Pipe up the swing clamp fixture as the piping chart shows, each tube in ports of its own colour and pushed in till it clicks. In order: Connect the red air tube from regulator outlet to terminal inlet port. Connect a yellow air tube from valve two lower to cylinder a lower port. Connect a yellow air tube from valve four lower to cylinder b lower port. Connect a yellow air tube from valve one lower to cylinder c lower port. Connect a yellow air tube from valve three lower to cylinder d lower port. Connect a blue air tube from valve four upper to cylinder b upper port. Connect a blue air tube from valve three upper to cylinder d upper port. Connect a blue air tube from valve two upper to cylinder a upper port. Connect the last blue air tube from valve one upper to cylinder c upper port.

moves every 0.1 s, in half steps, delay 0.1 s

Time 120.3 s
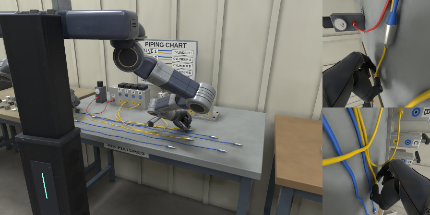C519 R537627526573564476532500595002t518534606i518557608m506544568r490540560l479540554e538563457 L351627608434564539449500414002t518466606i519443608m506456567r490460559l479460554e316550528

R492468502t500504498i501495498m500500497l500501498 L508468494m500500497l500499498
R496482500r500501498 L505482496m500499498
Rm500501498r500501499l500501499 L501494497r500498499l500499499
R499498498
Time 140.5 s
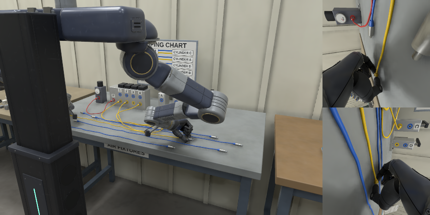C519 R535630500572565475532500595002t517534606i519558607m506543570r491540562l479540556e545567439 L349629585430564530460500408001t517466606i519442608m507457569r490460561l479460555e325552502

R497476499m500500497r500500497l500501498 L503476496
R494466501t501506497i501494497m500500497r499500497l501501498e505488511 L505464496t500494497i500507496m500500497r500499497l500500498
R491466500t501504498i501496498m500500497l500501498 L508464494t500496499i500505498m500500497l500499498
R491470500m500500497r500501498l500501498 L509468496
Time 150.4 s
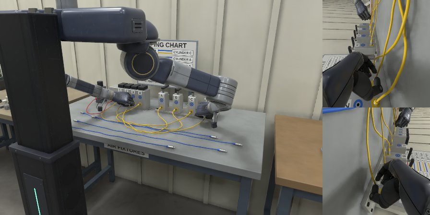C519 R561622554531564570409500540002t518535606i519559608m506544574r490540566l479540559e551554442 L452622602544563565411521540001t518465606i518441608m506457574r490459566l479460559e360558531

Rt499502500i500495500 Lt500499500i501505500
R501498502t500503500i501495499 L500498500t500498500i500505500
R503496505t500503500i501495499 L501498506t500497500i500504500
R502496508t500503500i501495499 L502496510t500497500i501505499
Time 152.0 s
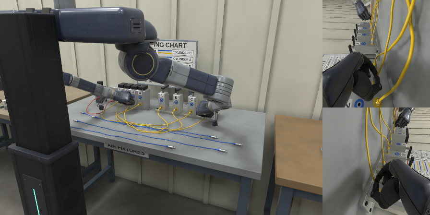C519 R562621557530565570408500540000t519539605i520551607m507544566r491540559l479541553e550554448 L453621605544563564411521541000t518462605i520449607m506456567r490460559l479460554e364558533

Rm500500497 Lm500500497l500499498
Rm500501498r499501499l500501499 Lm500499498
Rt502517490i504484488m500501500r499501500 Lt502482489i504516488
R508498512t500507496i501496495m500500502r500499502l500499501 L502498514t501492495i501504495m500500504r499500503l501501503
R506498508t499495501i498510500m500499507r500499506l501498505 L501498511t499505501i498490500m500501506r500501504l501502507
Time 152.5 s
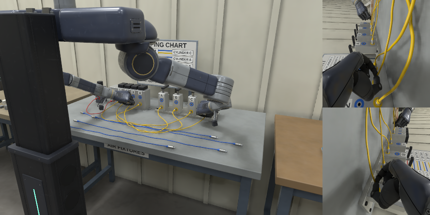C519 R562621557530565570408500540000t518538605i519551607m507545563r490542557l478542551e550554448 L453621605544563564411521541000t518462605i519449607m506456564r491459557l479459552e364558533

R502496504t499489502i498515501m500499506l501498507 L498498505t499509501i498485501m500501509r500501508
R498490496t498487503i498515502r500500504 L496490495t499513503i498485502
R493482486t497488504i499508501m500500502r500500502l500499504 L490482485t498513503i499492501m500500504l500500502
R492474475500504500500t498494502i500502501m500500505r500500502l500500502 L484474476498496501500t499505501i500498500
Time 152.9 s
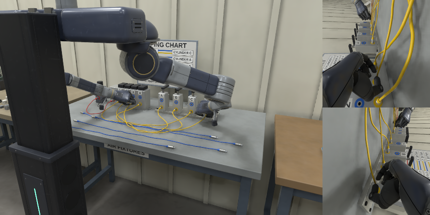C519 R562620557531564570409500540012t518528606i517566607m507544570r490540563l479540558e552552445 L452620606543563565411521540011t518471606i518434607m506457573r490460565l479461558e361556533

R491468467501510502500t499500500i500499500r500500502l500500501 L476468474498492501500t499500500i500501500
R494470463501518502500t500502499i500499500r500500502 L468470475497486499500t500498500
R494478463502526504500 L460478477497478499500t500498500
R494486463501530506500t501501500 L456486481496472500500
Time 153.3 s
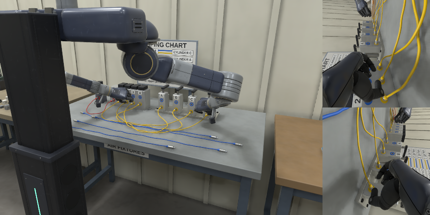C519 R561614550537564567413499550013t517527606i517566608m507544574r490540566l479539560e555547434 L447614600538564567408521532013t517473607i517434607m506457574r490460566l479461559e350552529

R495490462501534506500 L454494482494470501500
R497494461501536506500t500501500 L450496484494468501500
R500496462501536506500 L445496486496468502500
R502496463500536504500 L438498490496468502500
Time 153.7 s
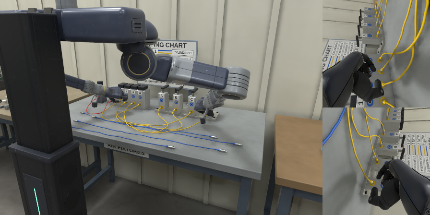C519 R561613541550566556429494570012t517528606i517566608m507544574r490540566l479539560e557542426 L435613597521567571403522508012t517472607i517434607m506457574r490460566l479461559e340551522

R505496464500538504500 L433498494495468503500
R506498466500538504500 L432498497493468503500
R508500465500536504500 L431500500495468503500
R508502465498536505500 L433500499495468503500
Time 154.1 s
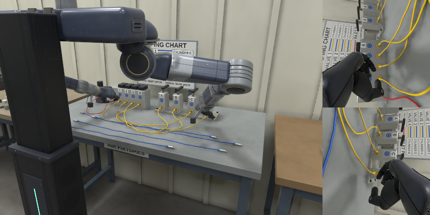C519 R562613533561568540452492587012t517528606i517566608m507544574r490540566l479539560e558537425 L420613596502570571403519484012t517472607i517434607m506457574r490460566l479461559e333550516

R508502465498536505500 L434500496493468503500
R506502466498536505500 L436502495493468503500
R502504463496538506500e501494515 L437504494493468503500
R501504464496538506500e500498518 L439506493491468504500
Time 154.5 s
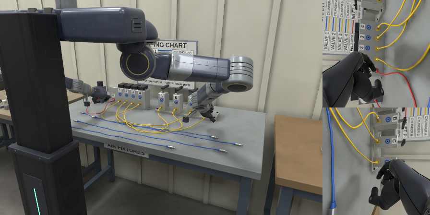C519 R564614525566572521478491597012t517528606i517566608m507544574r490540566l479539560e558536426 L405613596484573566410516460012t517472607i517434607m506457574r490460566l479461559e329548511

R502506466495536504500e500504513 L439506493491468504500
R503506465496536506500e499508512 L442506490491468504500
R501506464494536507500 L447506487491468504500e496488502
R499506465494536507500 L455504484491470504500
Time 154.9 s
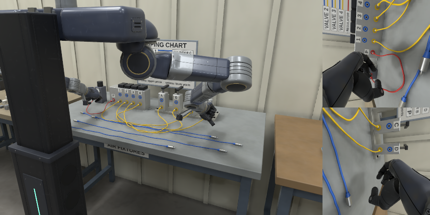C519 R565615517566575500507494600012t517528606i517566608m507544574r490540566l479539560e558537428 L391615594467577554422510438012t517472607i517434607m506457574r490460566l479461559e327546510

R495506467497536508500 L459504484491470504500
R494504469497534508500 L464504484491470504500
R496504473496530506500 L472504482490474502500
R497502479495524504500 L480502485492480502500
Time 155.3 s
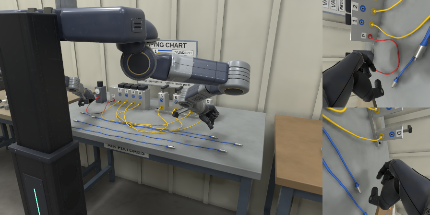C519 R564616509559579482532498595012t517528606i517566608m507544574r490540566l479539560e557541430 L382616590454579540438503422012t517472607i517434607m506457574r490460566l479461559e327546510

R499502485497516504500 L487500491496486502500
R498500490499508503500 L493500494498492501500
hold
hold
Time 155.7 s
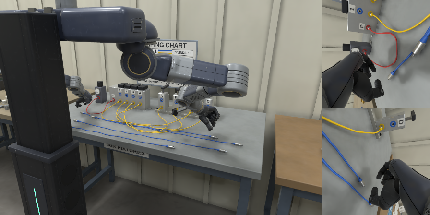C519 R563617506554580475542500591012t517528606i517566608m507544574r490540566l479539560e557542430 L379617588450580533445500416012t517472607i517434607m506457574r490460566l479461559e328546511

hold
hold
R502500499
L500500500
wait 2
